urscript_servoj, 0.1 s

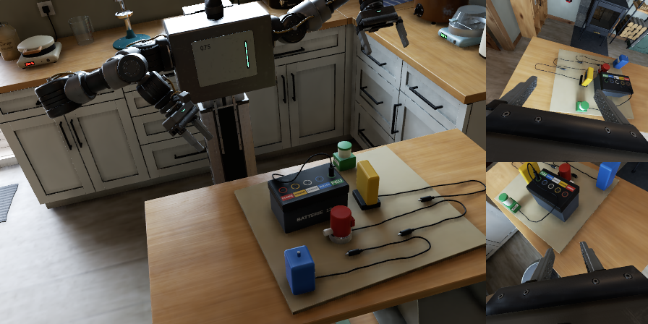R joints 97 49 -74 135 -70 -4 126, 475 -154 245, 38 50 -78, 80 -60 1, 50. L joints 20 109 20 139 -70 3 -33, 422 447 390, 77 -2 -64, -2 -100 1, 110. Torso joints 735. Base. Camera 1556 -231 939, -80 13 -59, 25 96 -12
servoj([1.6979, 0.8468, -1.2994, 2.3485, -1.2162, -0.0736, 2.1955]) # right
rq_move(139) # right
servoj([0.3510, 1.9059, 0.3558, 2.4258, -1.2134, 0.0554, -0.5684]) # left
rq_move(0) # left
set_torso([0.735])
set_base([0.000, 0.000, 0.0000])

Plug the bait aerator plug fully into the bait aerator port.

servoj([1.6961, 0.8551, -1.2992, 2.3551, -1.2164, -0.0782, 2.2006]) # right
servoj([0.3301, 1.9208, 0.3632, 2.4281, -1.1974, 0.0494, -0.5571]) # left
set_base([0.013, 0.000, -0.0794])
